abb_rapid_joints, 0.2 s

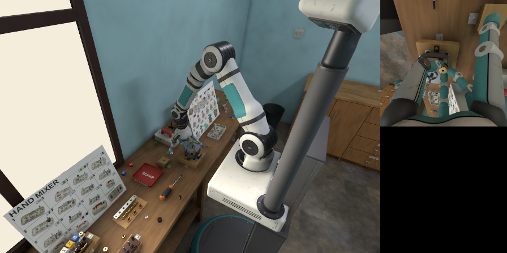R joints 12 34 119 -8 34 45, 468 -108 121, -13 -5 -99, 64 -77 -4, 13, tips 0 -14 147, 103 -34 137, 9 11 146, -8 13 147, -103 -33 137. Torso joints 742. Base. Camera -21 662 958, 41 -69 -60, -85 -52 2
MoveAbsJ [12.3,33.5,119.0,-7.9,34.2,44.9], vmax, fine, tool0;
g_MoveTo 13.3;
Set_thumb [0.0,-14.2,146.5];
Set_index [103.2,-33.6,137.5];
Set_middle [8.5,11.1,145.9];
Set_ring [-8.1,13.4,146.7];
Set_little [-103.3,-33.5,137.4];
Set_torso [741.5];
Set_base [0.0,0.0,0.0];

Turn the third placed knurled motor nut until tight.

MoveAbsJ [13.8,33.9,118.2,-3.1,35.5,60.8], vmax, fine, tool0;
g_MoveTo 0.3;
Set_thumb [0.0,-9.7,144.0];
Set_index [104.4,-34.2,136.8];
Set_middle [6.1,8.2,144.0];
Set_ring [-6.0,9.0,144.2];
Set_little [-105.0,-34.0,136.3];
Set_base [0.0,0.2,0.0];
